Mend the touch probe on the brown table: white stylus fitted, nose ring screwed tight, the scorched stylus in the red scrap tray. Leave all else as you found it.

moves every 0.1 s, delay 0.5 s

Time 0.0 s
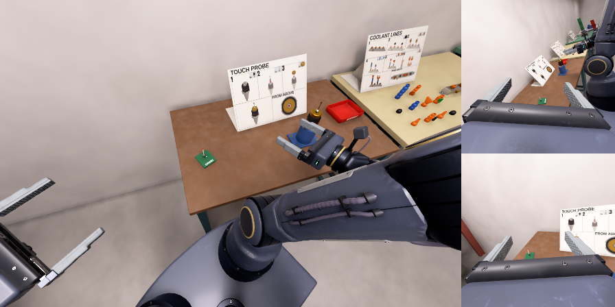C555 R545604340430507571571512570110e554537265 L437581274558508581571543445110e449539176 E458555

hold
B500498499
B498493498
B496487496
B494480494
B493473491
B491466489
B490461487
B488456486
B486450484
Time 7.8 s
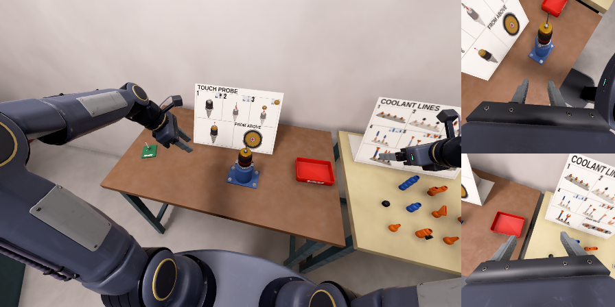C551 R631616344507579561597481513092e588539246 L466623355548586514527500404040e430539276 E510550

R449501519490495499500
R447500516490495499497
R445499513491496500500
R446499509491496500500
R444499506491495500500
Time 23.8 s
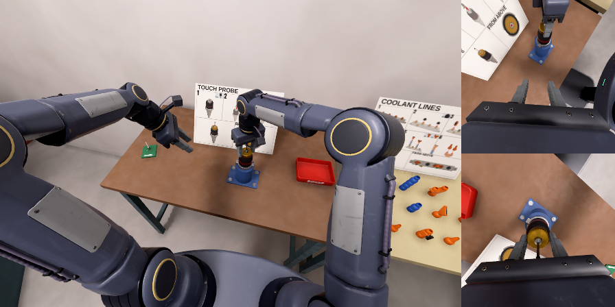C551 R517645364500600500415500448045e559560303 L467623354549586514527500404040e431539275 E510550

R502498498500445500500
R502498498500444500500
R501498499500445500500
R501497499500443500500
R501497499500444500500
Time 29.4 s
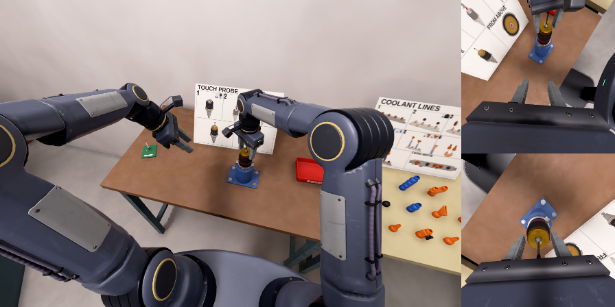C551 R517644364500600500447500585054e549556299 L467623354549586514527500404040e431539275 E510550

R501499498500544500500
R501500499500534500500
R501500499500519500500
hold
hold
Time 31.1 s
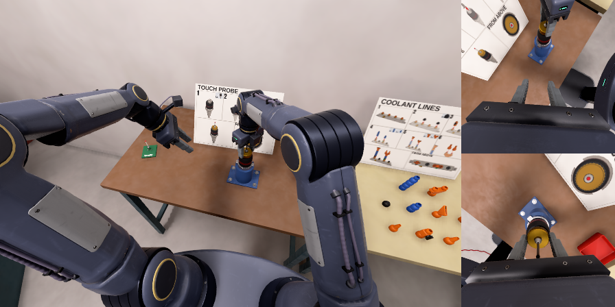C551 R517644364500600500578500563045e536555294 L467623354549586514527500404040e431539275 E510550

R501499499500445500500
R500499498500444500500
R500499498500443501500
R501499498500445501500
R501498498500444500500
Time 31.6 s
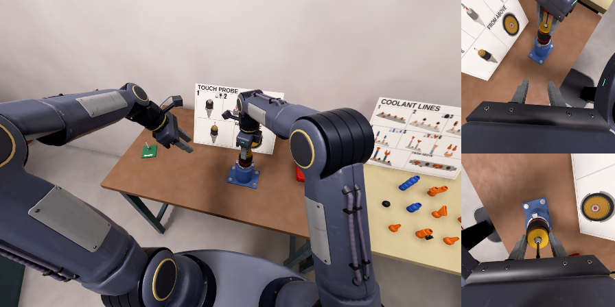C551 R517644364500600500530500595045e541555296 L467623354549586514527500404040e431539275 E510550

R501498498500444500500
R501498498500444500500
R501498498500445500500
R501498498499444500500
R501498498499445500500
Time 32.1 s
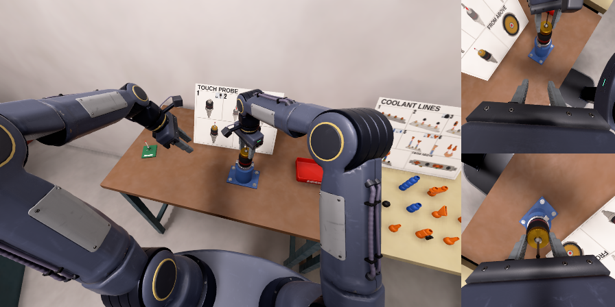C551 R517644364500600500433500574045e549556299 L467623354549586514527500404040e431539275 E510550

R501498498500444500500
R502498498500445500500
R502498498500443500500
R502498498500443500500e514510507
R502498498500445500500
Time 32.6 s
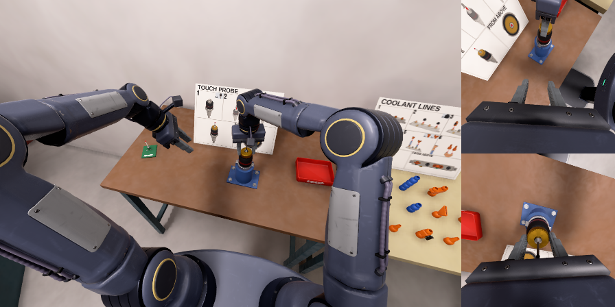C551 R517644364500600500402500480045e556559302 L467623354549586514527500404040e431539275 E510550

R502497498500445500500
R502497498500443500500
R502497498500444499500
R502497499500445499500
R502497499500444499500
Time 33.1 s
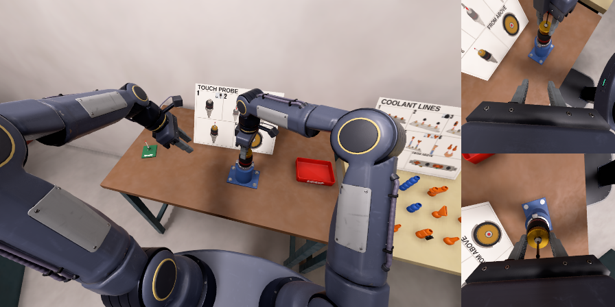C551 R517644364500600500468500405045e563562305 L467623354549586514527500404040e431539275 E510550

R502497499500443500500
R502497499500444500500
R502497499500444500500e508512507
R501497499500445500500
R501497499500447500500
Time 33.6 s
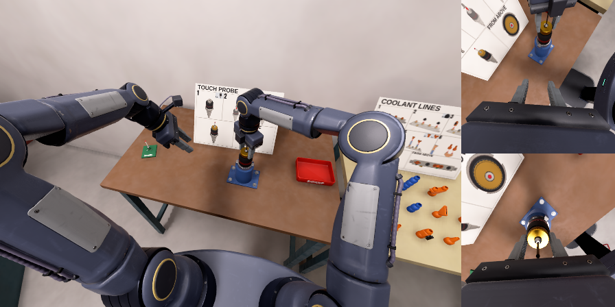C551 R517644364500600500565500424045e568567307 L467623354549586514527500404040e431539275 E510550

R501497499500456500500
R501498499500468500500
R501499499500482500500
hold
hold
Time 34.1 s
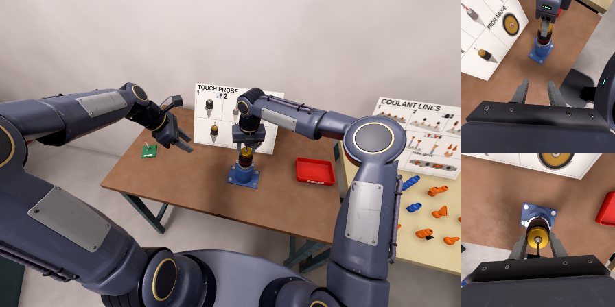C551 R517644364500600500598500518045e573572310 L467623354549586514527500404040e431539275 E510550

hold
hold
R501495499
R501489499 L502499499
R500479499500501500500 L507498500
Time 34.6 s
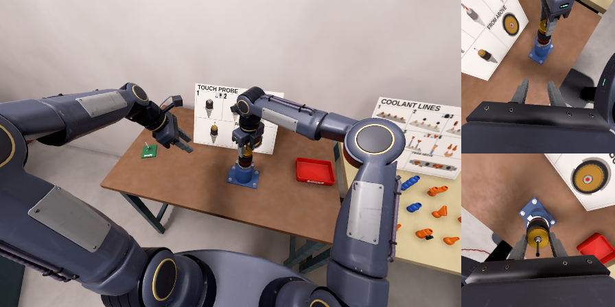C551 R517643364500600500577500563045e574574311 L467623354549586514527500404040e430539275 E510550

R500470498500503500500 L514498501
R501458498501505500500 L525498502500500499500
R504449497501508500500e497485491 L537497504501500498500
R516454493503511500500 L546496506501500498500
R530464488505515501500 L552497507501499497500
R541477484507517501500 L554499507
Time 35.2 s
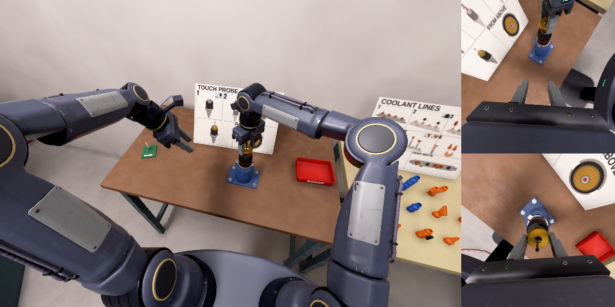C551 R517639364500600500578500562045e574573311 L468623354549586514527500404040e431539275 E510550

R546485482508517501500 L551503507501500498500
R546489481508517501500 L546512508501500498500
R546490482508517501500 L540522507501500498500
R545491483508517501500 L528525505
R546490482508517500500 L519523504
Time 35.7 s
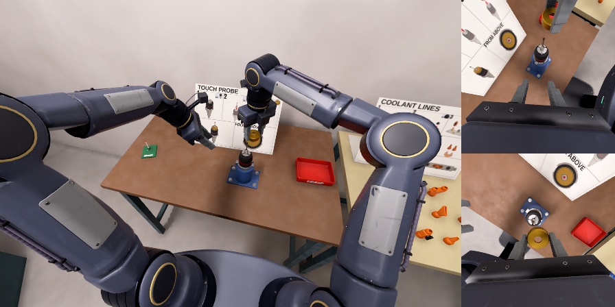C551 R522619362500600503586498550045e578563302 L485622357551585514527500404040e434540282 E510550

R545489481509517500500 L511516502
R545489482509517501500 L506510501
R546490482508518501500 L502504500
R545490482508517501500
R545490482508517501500
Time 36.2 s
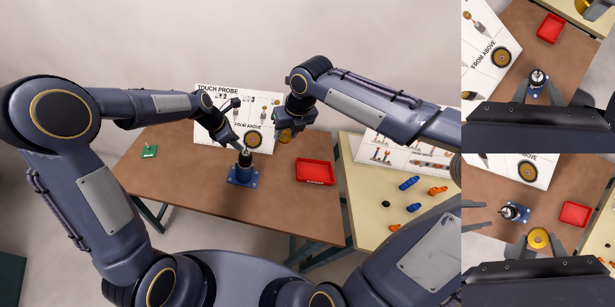C551 R548611353501598520598495517045e593551278 L510630362553583515527500404040e443543295 E510550

R546489481508517500500
R544490482508516500500
R539491484507514500500
R530493488505511500500
R519495492503507500500 L500500499
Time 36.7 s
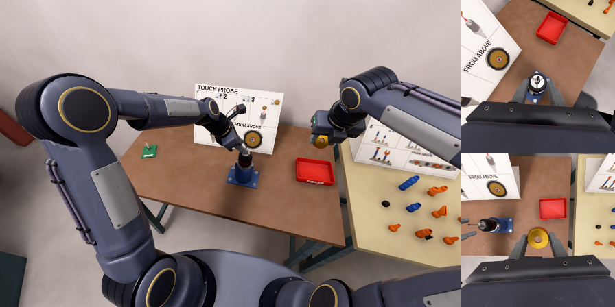C551 R573606344508594534599497484045e594542251 L514636363554583515527500404040e445545300 E510550

R508497496
hold
hold
R499499499
hold
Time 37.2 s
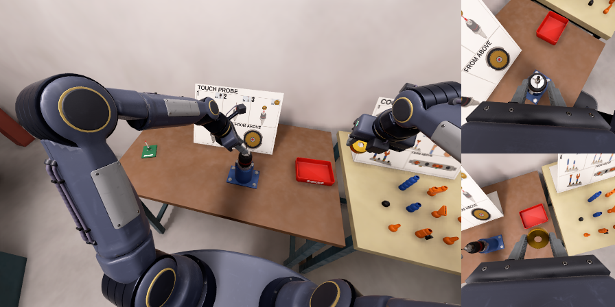C551 R595602337517589542591503458045e584537235 L514636364554583515527500404040e445545300 E510550

hold
L498499499
R498499498 L498499500
hold
R499499499501500500500
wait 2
L501503499500500500493
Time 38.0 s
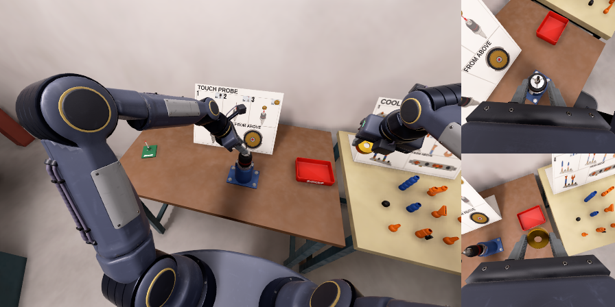C551 R597602336518588543590503456045e583537233 L514636364554583515527500404040e445545300 E510550

R499499499 L504507500500500500484
L506510501
L507511501
L506510501
L505507500
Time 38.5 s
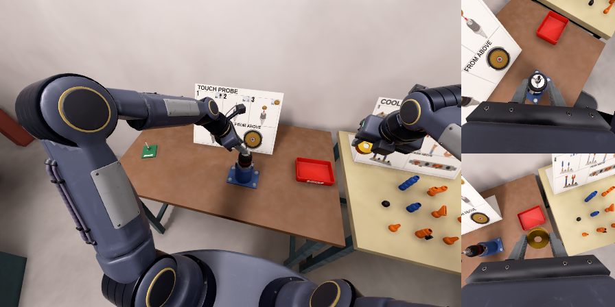C551 R597602336518588543590503456045e582537233 L514636364554583515527500404040e445545300 E510550

L502503500
hold
hold
L499499499500500500476
hold
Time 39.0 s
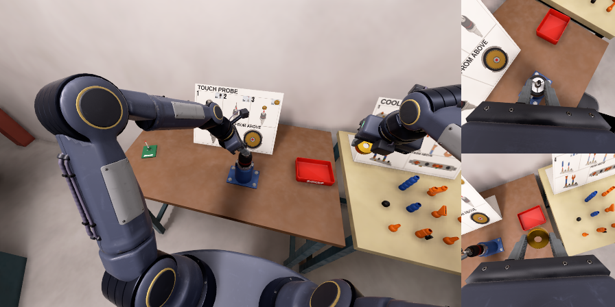C551 R596602336518588543590503456045e582537233 L517641365554583515527500404024e447547304 E510550

hold
hold
hold
hold
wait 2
L500495499
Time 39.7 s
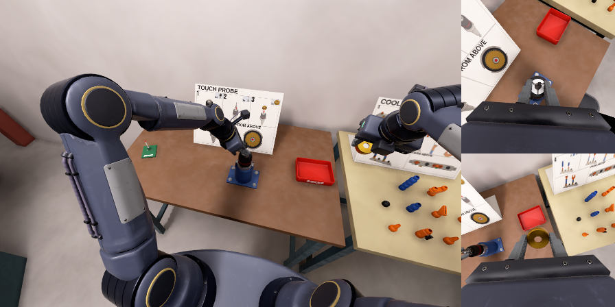C551 R596602336518588543590503456045e582537233 L517642365554583515527500404021e448547304 E510550

L500489499
L502479499
L508475499
L525485501
L542501502
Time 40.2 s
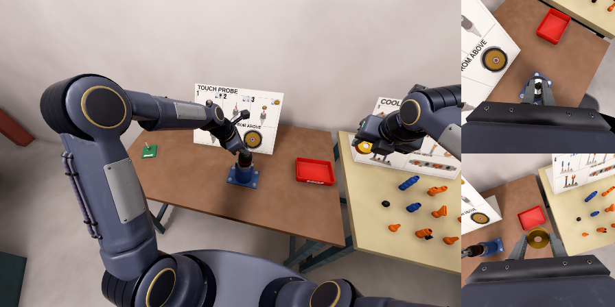C551 R596602336518588543590503456045e582537233 L517642365554583515527500404012e448547304 E510550

L552513503500501500500
L552516502
L551517501
L550516502501500499500
L551517502e537522515
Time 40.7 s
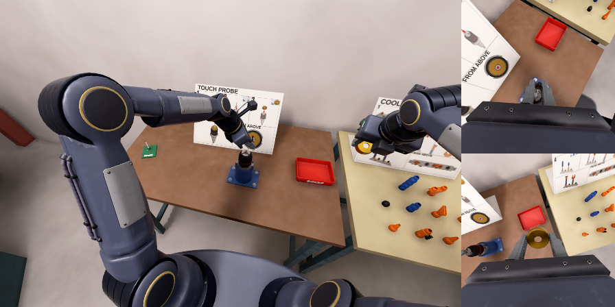C551 R597602336519588543590503456045e583537233 L525634366553583515527500404012e451545302 E510550

L551517502501501499500e538524513
L550516502
L550516502
L550517502500500500500
L549517503
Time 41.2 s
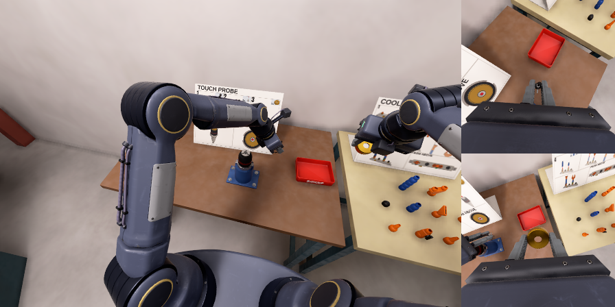C551 R596602336518588543590503456045e582537233 L553643368554583514526500403012e471553311 E510550

L548520503500501499500
L546524502
L534531502
L521534501
L509529501
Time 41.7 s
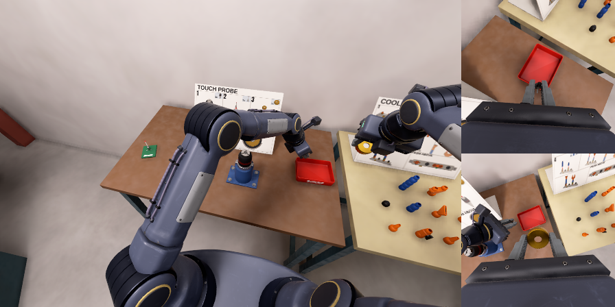C551 R596602336518588543590503456045e582537233 L580653369553583513525500403012e493567315 E510550

L502518500
L499507500
hold
hold
hold
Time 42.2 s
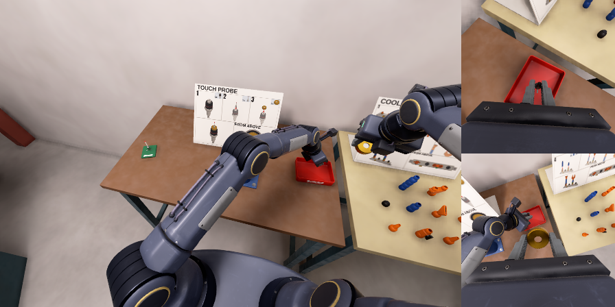C551 R596602336518588543590503456045e582537233 L599668371554583513524499403012e510588316 E510550

hold
hold
hold
L498499499
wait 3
L499505500
L499512500
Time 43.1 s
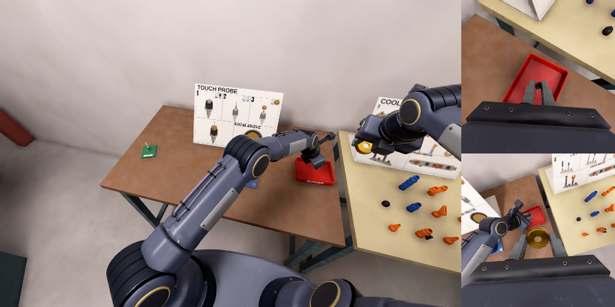C551 R596602336518588543590503456045e582537233 L599672371554583513524500403012e511592317 E510550

L499522499
L499526499
L499522499
L498512499501500500518
L498504499
L499501499
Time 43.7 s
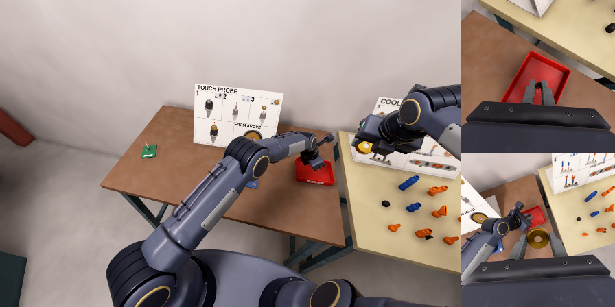C551 R596602336518588543590503456045e582537233 L599675371554583513524500403012e512594318 E510550

hold
hold
hold
hold
hold
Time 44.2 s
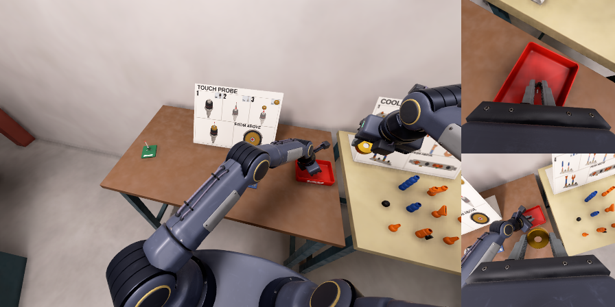C551 R596602336518588543590503456045e582537233 L599684371554583514524500403012e513599319 E510550

L499492499
L499484499500500500505
L499469499
L497458500500500500509
L493449502500499500500
L485451504500498500500
L470459510500496500500
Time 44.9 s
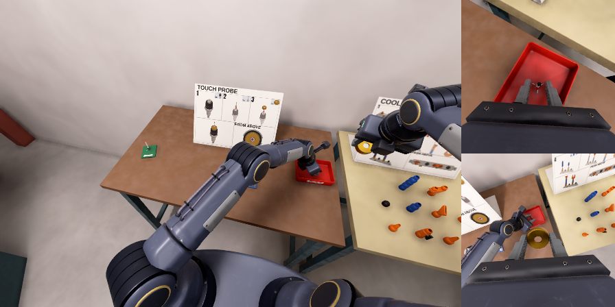C551 R596602336518588543590503456045e582537233 L599684371554583514524500403030e513599318 E510550

L456471515499495500500e468467506
L450480517499494500500e465472507
L447481519500493500500e465473505
L447483518500493501500
L448483517500493501500
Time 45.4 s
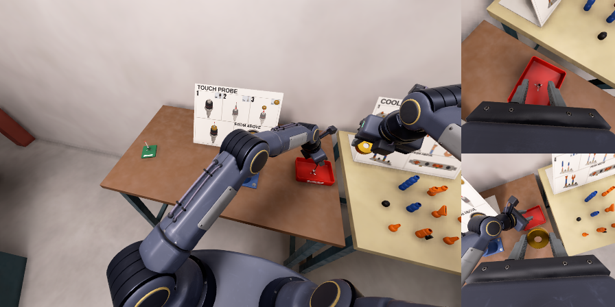C551 R596602336518588543590503456045e582537233 L596662372554583515525500403039e509584316 E510550

L447483518500493500500
L448482518500493500500
L447482519499493500500
L448483518499493501500
L447483518500493501500
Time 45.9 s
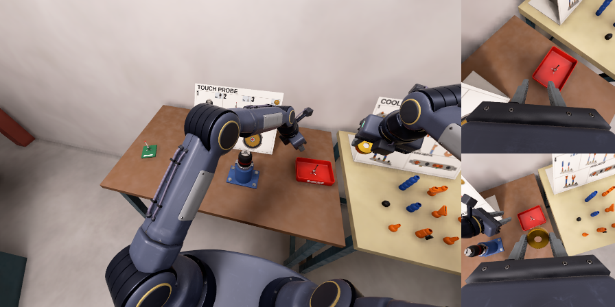C551 R596602336518588543590503456045e582537233 L571650381552583520536500407039e491568317 E510550

L449484517500493500500
L446485517500493500500
L445487516500493500500
L445490514500493500500
L444493513500493501500e473497498
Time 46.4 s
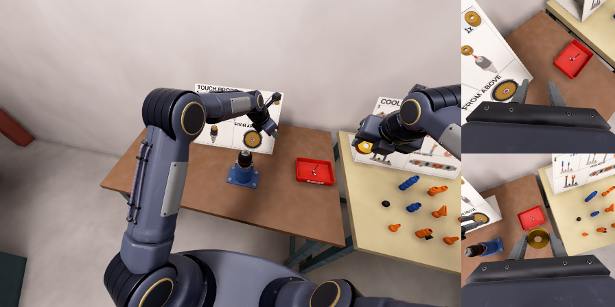C551 R596602336518588543590503456045e582537233 L543641391548583526549500413039e474559316 E510550

L442496511500492501500
L444499509499493500500
L445502508499493500500
L443504507500492500500
L443508504500493501500
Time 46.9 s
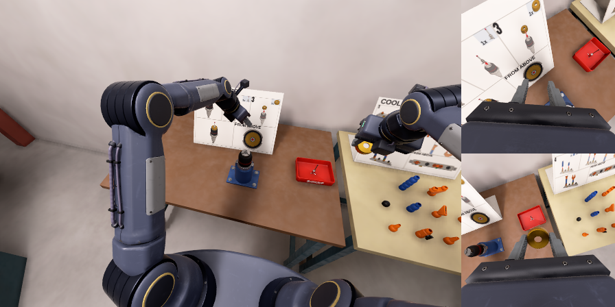C551 R596602336518588543590503456045e582537233 L515634399545583533559500419039e460554313 E510550

L444510502500493501500
L446513501500493500500
L445515501500493500500
L446515500500493500500
L444516499500493501500
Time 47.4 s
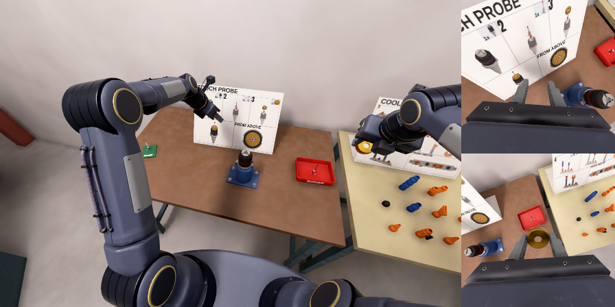C551 R596602336518588543590503456045e582537233 L484634404539584538570499429039e447553311 E510550

L445516499500493501500
L445516499500493500500
L446515500500493500500
L445515499500493500500
L446515499500493500500
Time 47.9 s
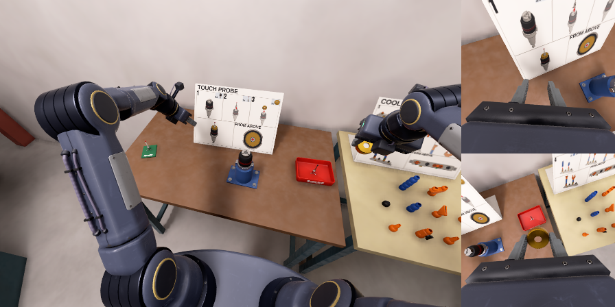C551 R596601336518588543590503456045e583537233 L454641405534584542579499438039e436555311 E510550

L445516499500493501500
L447517499500493501500e478520505
L449520499500493500500
L464523499500495500500
L481525499
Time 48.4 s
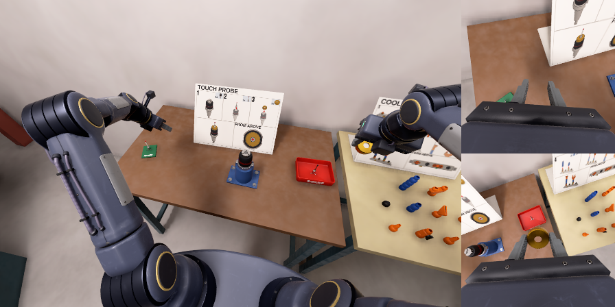C551 R596601336518588543590503456045e583537233 L425650405528584546586499449039e426561312 E510550

L494520500
L499513499
L501504499
hold
hold
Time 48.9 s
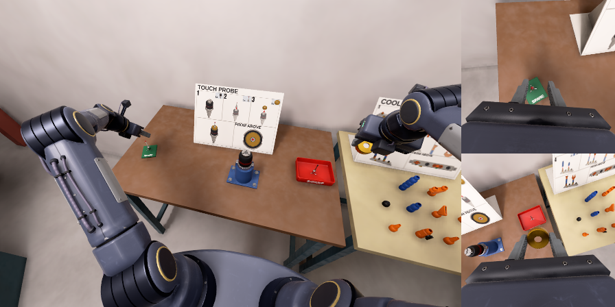C551 R597601336518588543590503456045e583537233 L399661404522585548591499459039e415572315 E510550

hold
hold
hold
hold
hold
hold
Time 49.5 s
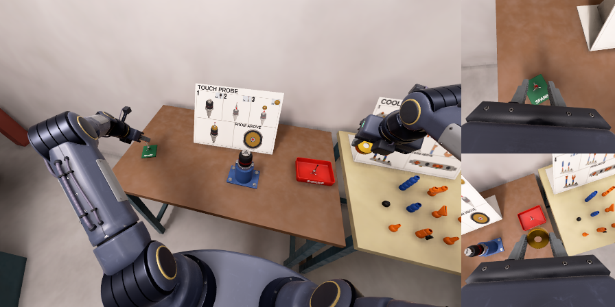C551 R597601336518588543590503456045e583537233 L397667404522585549592500460039e413575316 E510550

L502499499
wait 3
L500504498500500500497
L500510498
L499520497
L498527497
L498527498501499500487
L499522500
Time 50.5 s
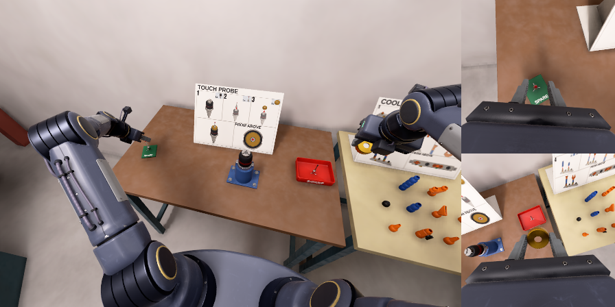C551 R597602336518588543590503456045e583537233 L397667404522585549592500460039e414575316 E510550

L501514502
L502509503
hold
hold
hold
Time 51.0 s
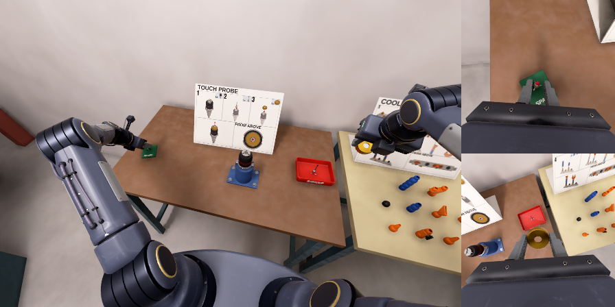C551 R597601336518588543590503456045e583537233 L396680403521584549592500460023e411581318 E510550

L501499499500500500476
hold
hold
hold
hold
hold
